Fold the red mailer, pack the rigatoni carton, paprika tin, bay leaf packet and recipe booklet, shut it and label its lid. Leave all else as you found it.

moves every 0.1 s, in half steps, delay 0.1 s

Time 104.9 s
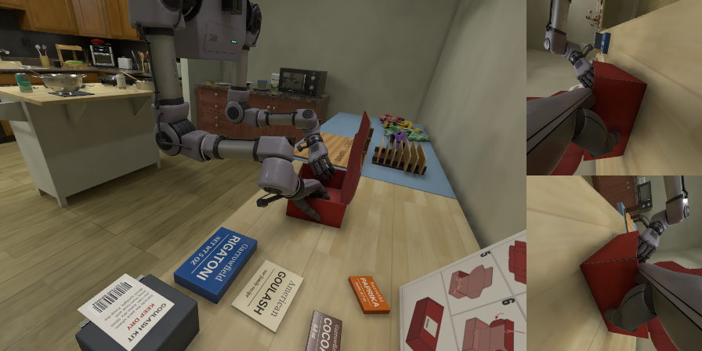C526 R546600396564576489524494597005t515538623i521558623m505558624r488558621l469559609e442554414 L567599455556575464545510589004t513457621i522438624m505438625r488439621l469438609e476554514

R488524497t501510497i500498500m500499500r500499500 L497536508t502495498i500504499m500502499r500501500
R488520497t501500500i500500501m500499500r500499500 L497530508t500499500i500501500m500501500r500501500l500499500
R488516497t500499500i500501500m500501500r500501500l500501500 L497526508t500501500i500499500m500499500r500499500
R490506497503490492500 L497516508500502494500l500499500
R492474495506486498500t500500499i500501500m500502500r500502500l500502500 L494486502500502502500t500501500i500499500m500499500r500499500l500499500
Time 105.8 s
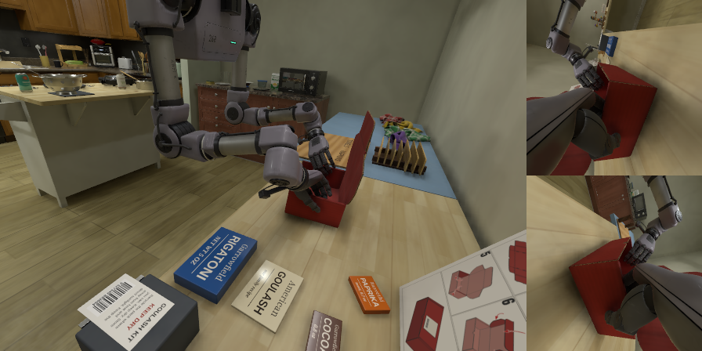C526 R545591395559581498518489598012t515534623i522561624m505561624r488561622l469562609e445555409 L564591455549580466543512589011t512461622i522434625m505435625r488435622l468434609e477555512

R490446495513504537500t500492501 L495446508511496537500t502511502i500498500
R488454495511506537500t500498500m500502500r500502500 L495454510511494537500
R488460493511508535500i500499500l500501500 L495458512511492537500
R483470485510516527500 L497464516505490534500
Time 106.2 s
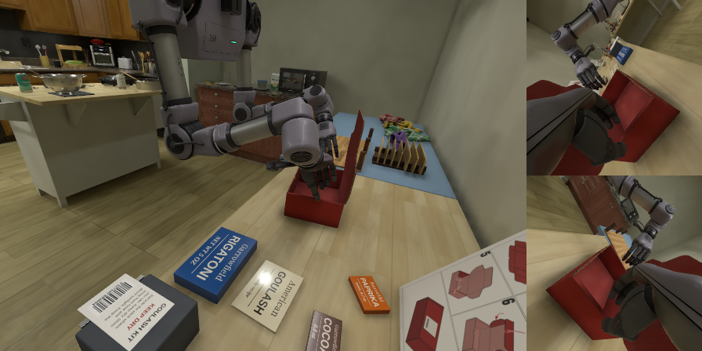C526 R543579395537593505523485596032t515523625i523571625m505569625r487570622l467570609e454553405 L563579456527593474537515592031t515476624i523430625m505430625r487430622l467429609e486554509

R476482474509524521500 L501470518498486532500
R466496465507532513500 L500480524492482527500
R463502461505536508500 L502482526488480525500
R463502457504538504500 L502484526488478525500
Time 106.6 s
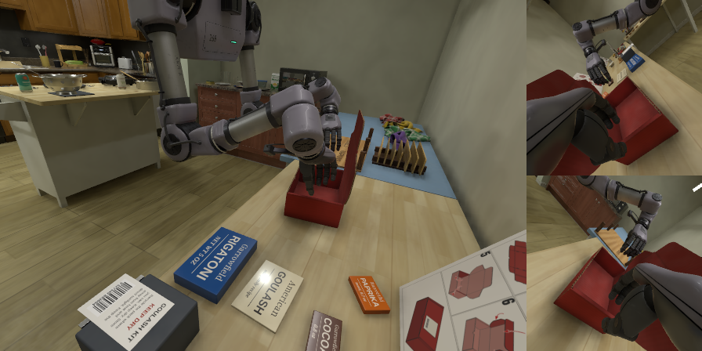C526 R538575391523597507540484590031t515523624i522569625m505570625r487570622l467571609e451553398 L562573460508597476524522594031t515476624i523430625m505430625r487430622l467429609e493554516

R465502459504538504500 L502484526488478527500
R465502457504538504500 L502484528486478525500
R463502457502538506500 L502484528486478525500
R463502457502540506500 L502484528486478525500
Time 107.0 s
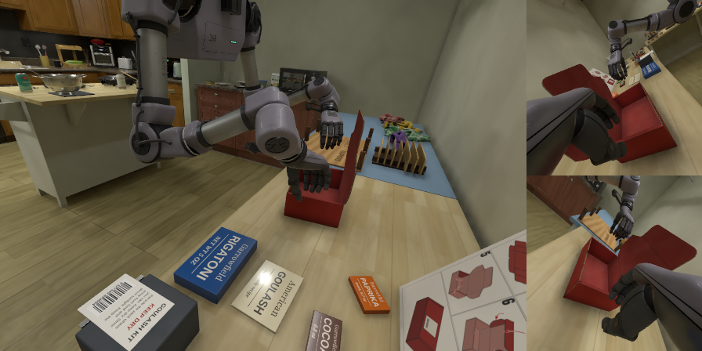C526 R531575382521598503564484576031t515523624i522569625m505570625r487570622l467571609e436552390 L562569465495595468505532594031t515476624i523430625m505430625r487430622l467429609e496551533

R465502459504540504500 L502484526486478525500
R465502457504538504500 L502484526488478525500
R463504457504538506500 L500486526488478525500t500501500m500499500
R463502455502538506500 L502484528488476525500
